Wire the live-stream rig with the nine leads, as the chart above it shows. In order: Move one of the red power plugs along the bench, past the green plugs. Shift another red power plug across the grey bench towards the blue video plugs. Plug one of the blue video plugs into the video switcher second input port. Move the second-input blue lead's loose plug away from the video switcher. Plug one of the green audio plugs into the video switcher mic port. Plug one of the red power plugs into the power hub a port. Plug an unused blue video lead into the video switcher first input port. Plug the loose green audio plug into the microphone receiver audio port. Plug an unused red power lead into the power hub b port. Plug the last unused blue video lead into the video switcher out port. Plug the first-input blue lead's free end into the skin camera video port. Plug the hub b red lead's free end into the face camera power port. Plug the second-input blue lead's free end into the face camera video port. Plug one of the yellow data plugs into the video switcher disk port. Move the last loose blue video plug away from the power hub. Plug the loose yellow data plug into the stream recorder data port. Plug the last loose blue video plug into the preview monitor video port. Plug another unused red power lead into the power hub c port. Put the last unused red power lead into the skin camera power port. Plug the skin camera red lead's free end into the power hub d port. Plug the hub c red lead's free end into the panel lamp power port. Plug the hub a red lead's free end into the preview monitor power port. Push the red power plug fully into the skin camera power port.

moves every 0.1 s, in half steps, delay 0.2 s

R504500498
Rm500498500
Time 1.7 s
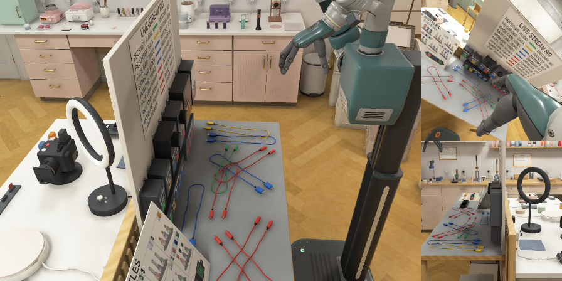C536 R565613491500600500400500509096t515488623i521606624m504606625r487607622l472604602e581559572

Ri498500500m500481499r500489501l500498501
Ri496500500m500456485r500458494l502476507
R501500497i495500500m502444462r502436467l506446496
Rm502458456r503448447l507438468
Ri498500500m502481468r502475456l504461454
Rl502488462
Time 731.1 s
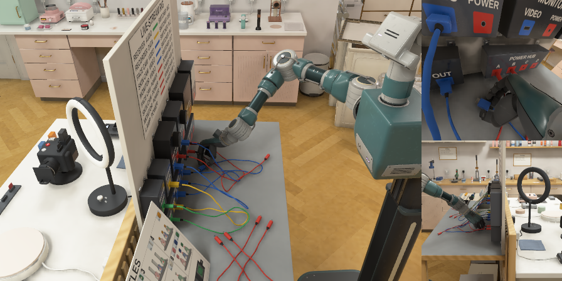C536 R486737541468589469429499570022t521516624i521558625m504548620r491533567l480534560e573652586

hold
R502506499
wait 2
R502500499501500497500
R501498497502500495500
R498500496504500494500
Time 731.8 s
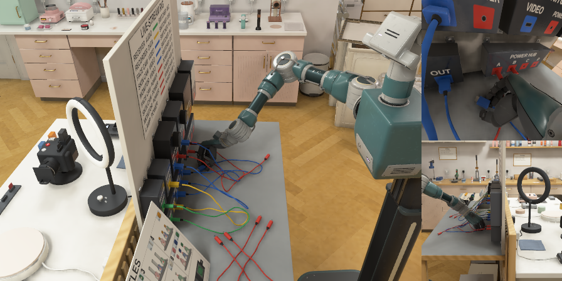C536 R486738541468590469429499570022t521516624i521558625m504548619r491533567l480534560e573653586

R498502494504500494500
hold
R499502498
hold
hold
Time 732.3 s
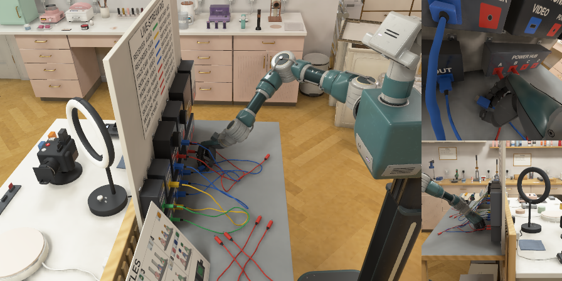C536 R486738541472592472429500570021t521516624i521558625m504548619r491533567l480534560e571652584

R499500498
R497498499
R497500499
R496502495
hold
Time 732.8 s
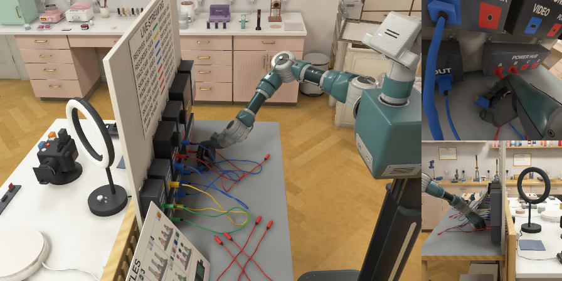C536 R486738541472592472429500570021t521516624i521558625m504547619r491533567l480534560e570652584

hold
Rt499499500
Rt499501501
Rt502505501i500495500
Rt503506502
Rt501505502i500497500
Rt500505502
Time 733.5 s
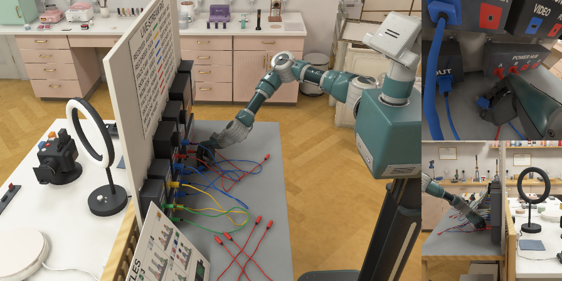C536 R485738541472592472429500571019t522518625i521556625m504547619r491533567l480534560e570652584

Rt499509501
Rt500516498
Rt500522496
Rt499523495i499498499
Rt499523494i499494498m501501501
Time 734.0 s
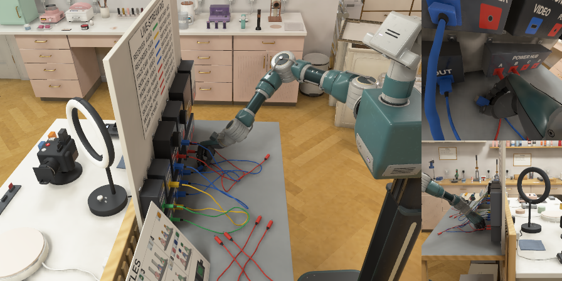C536 R485738541472592472429500570013t523524628i521556626m504547619r491533567l480534560e570652584

Rt499523493i499490497m501501502
hold
Rm501500502
Rt498520493m500499501
Rm500499500
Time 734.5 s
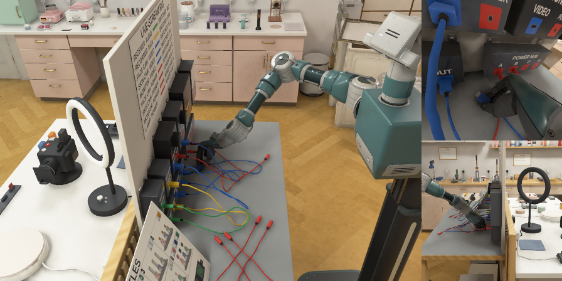C536 R485738541472592472429500571008t526531626i521560627m505549621r491533567l480534560e570652584

hold
hold
hold
hold
R499498498
R501494497
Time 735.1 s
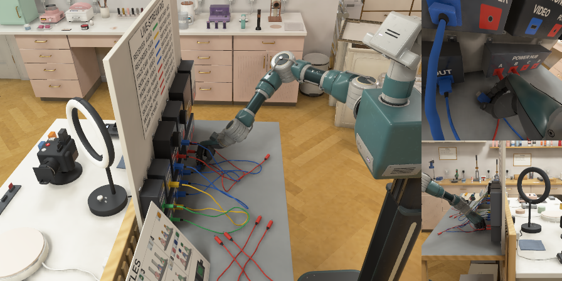C536 R485738541472592472429500571008t526532626i520561627m505548621r491533567l480534560e570652584

R500488496
R502480495500500500500
R508468494500504500500t494505499m500499498
R513462495500508500500t491507498
R511472495t491510497m499499498
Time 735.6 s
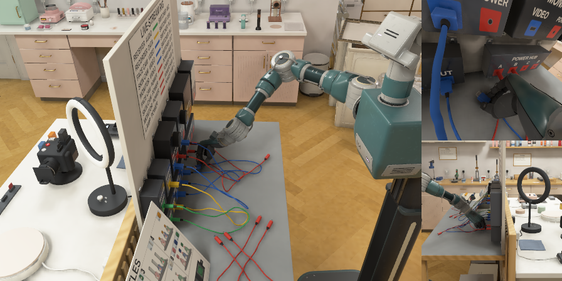C536 R485737540472592472429500571008t526532625i520561627m505549622r491533567l480534560e571652585

R506490498500502500500t494517495m499498497
Rt498522494m500496497
R501498497t501522493m501494496
hold
hold
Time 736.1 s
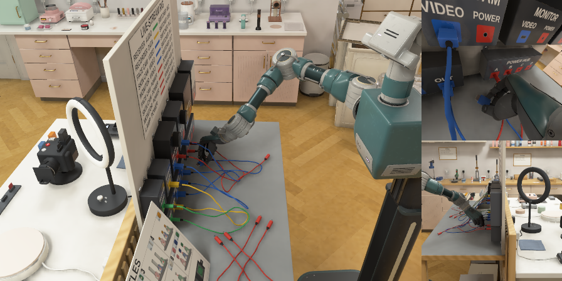C536 R487732540471592473432500574010t520529626i520559627m503550620r491533567l480534560e572650586

hold
hold
hold
hold
hold
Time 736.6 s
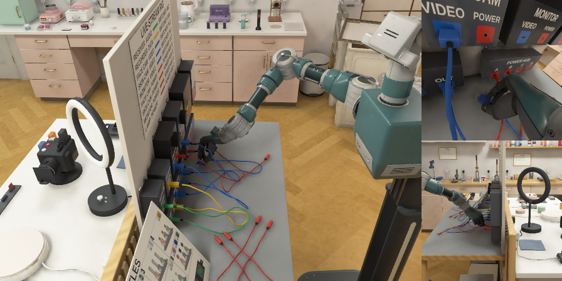C536 R487732540471592473432500573010t522531625i520560627m504550620r491533567l480534560e572650586

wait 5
Rt499509498m499503503
Rt499514497m499504503
Rt500515497m499505503
Rt502516496m500504503
Rt503519494m501500500
Rt503522493m501498499
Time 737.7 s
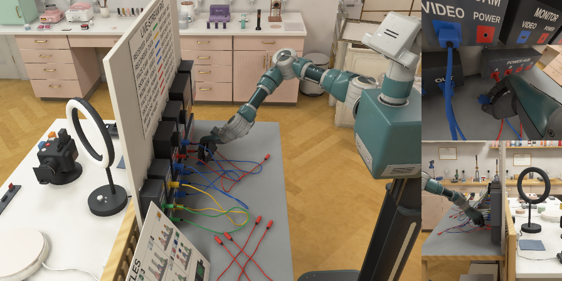C536 R487732540471592473432500573012t522531626i521560627m503554623r491533567l480534560e572650586

hold
hold
hold
R511480500500508500500
R521462504501516502500
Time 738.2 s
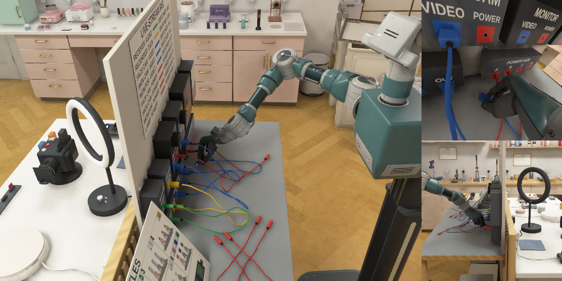C536 R487732540471592473432500573009t525535625i521564628m504555623r491533567l480534560e572650586

R529448512503524501500
R532444519504530500500e512478508
R527440528504532500500e511478506
R525444533505534502500e511480506
R524446538507534501500
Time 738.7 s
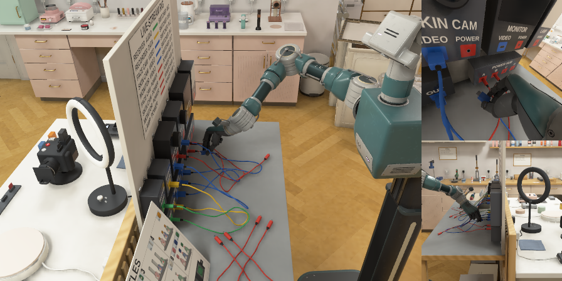C536 R492720544466592481448498585009t525535625i521564628m504555623r491533567l480534560e575646588

R522444538507534501500
R515446537507534501500
R505448537508532499500
R484452535508530499500
R467456531508526499500
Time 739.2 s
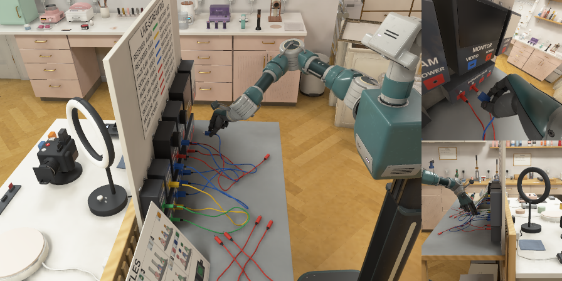C536 R497707554461592496473493596009t526535625i521564628m504554623r491533567l480534560e577642589

R462470522506518500500
R464482513502510499500
R480492504
hold
R504498498503500501500
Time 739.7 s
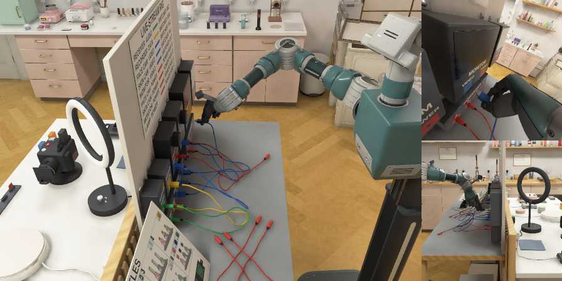C536 R489698562462592508493489599009t526535625i521564628m504554623r491533567l480534560e571639584

hold
hold
hold
R501498497
hold
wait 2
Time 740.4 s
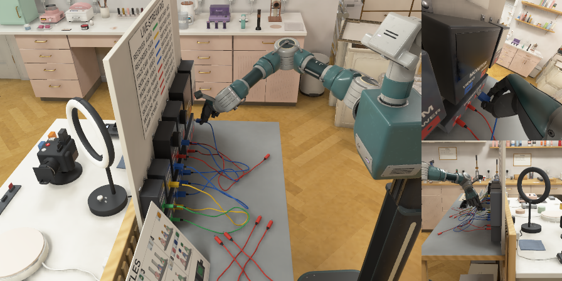C536 R488698562462592509493488599009t526535625i521564628m504554623r491533567l480534560e571639584

hold
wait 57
R496498500500496496500
R487496501501494493500
R483494501502494490500
R485496500502494490500
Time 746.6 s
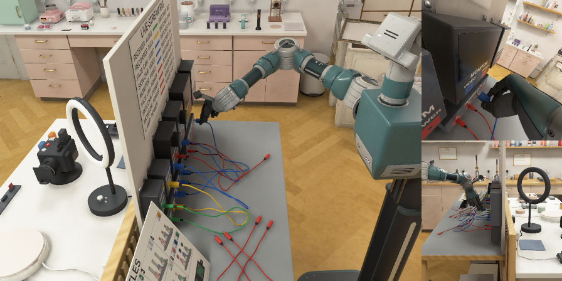C536 R487698563464593508491488599009t526535625i521564628m504554623r491533567l480534560e570638584

R492496501
hold
hold
hold
hold
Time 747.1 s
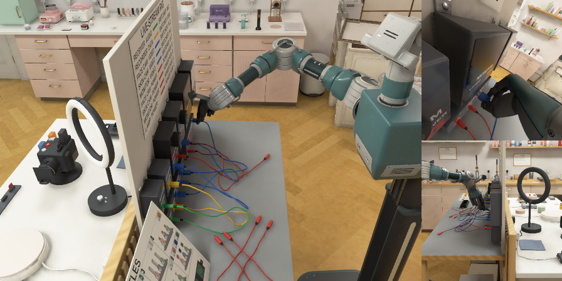C536 R484697563469595508487487598009t526535625i521564628m504554623r491533567l480534560e568638582

hold
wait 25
R500496494507504497500
R498494490516506496500
R498496490512504497500
R502498495506502498500
